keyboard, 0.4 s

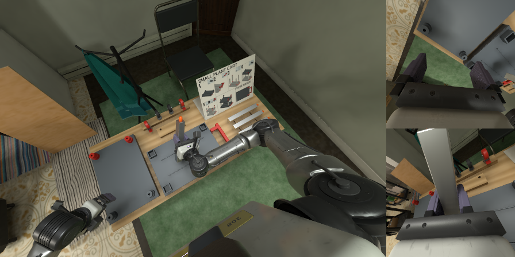R -67 609 191, -52 31 80, 83 39 39, 30. L -359 603 -107, -2 100 8, 55 -6 83, 94. Base. Head -29 69. Camera 868, 0 93 36, 100 0 0

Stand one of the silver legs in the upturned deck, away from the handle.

R> a87 r13 s19 i15 l3 x29
